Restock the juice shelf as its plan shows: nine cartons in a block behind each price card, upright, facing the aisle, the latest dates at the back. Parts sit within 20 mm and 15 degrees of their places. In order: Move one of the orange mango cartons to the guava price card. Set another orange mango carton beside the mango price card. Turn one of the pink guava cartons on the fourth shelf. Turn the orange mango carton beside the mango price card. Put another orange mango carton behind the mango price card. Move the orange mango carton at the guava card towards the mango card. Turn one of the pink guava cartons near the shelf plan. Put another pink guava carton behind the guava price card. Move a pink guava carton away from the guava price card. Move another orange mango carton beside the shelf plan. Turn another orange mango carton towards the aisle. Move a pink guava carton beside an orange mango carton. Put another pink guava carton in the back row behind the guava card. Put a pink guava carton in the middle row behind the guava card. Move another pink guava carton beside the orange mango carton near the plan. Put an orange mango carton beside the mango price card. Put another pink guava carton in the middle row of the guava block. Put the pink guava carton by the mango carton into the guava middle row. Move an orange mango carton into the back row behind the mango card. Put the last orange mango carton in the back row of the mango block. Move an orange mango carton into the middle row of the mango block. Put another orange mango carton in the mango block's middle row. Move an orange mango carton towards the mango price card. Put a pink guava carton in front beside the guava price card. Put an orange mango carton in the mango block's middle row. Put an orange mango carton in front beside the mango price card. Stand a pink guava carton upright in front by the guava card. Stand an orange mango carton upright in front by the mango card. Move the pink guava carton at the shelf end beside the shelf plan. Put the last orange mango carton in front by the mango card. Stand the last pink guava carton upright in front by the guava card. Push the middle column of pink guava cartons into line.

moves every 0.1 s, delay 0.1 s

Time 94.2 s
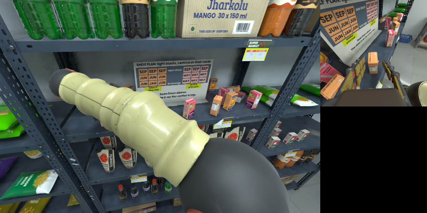C532 R477577367562558552565499424058e517541266 E490532

R502500500
hold
R502498499500500500460
R502498499500500500460
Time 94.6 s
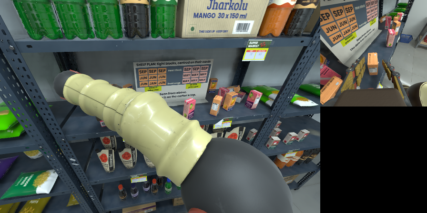C532 R478578368562558552565499424058e518541266 E490532

R501498499500500500460
hold
hold
R502499499500500500460
R502499499500500500460
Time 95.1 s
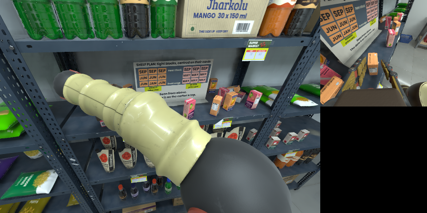C532 R478578368562558552565499424046e518541266 E490532

R502498499500500500463
hold
hold
R501497499
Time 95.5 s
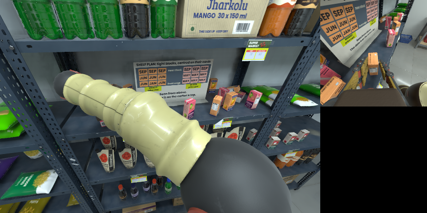C532 R478578368562558552565499424036e518541266 E490532

R501490499
R502483499500499501500
R503482499500497501500
R503485499500495500500
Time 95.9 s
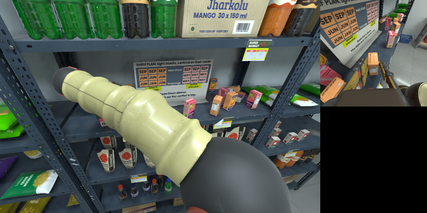C532 R478574368562559552565499424035e518541266 E490532

R502492499500496500500
hold
R501498500
hold
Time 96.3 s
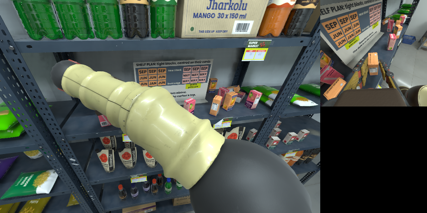C532 R479571368559559555569499428035e520540265 E490532

hold
hold
hold
R502498499500495500500
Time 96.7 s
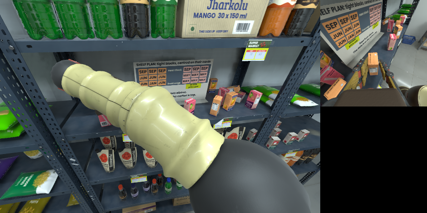C532 R479571368559559555569499427035e520540264 E490532

R503497500499490500500
R505495500498486501500
R505495501498484502500
R504496501498482501500
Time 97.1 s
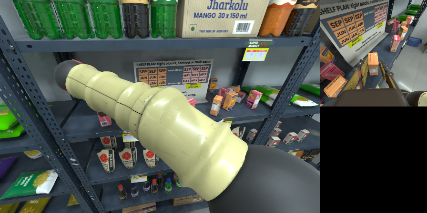C532 R479571369552560561578498437035e526538260 E490532

R504497501497481501500
R504496501497481501500
R504495500498481502500
R504495500498482502500
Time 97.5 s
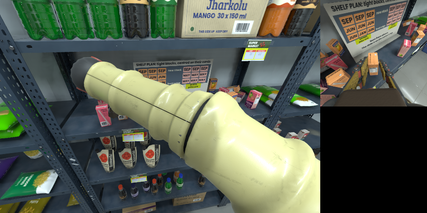C532 R480570370532563571592497461035e536536252 E490532

R504496500498482501500
R504496500499481501500
R504496500499481501500
R504496499499481501500
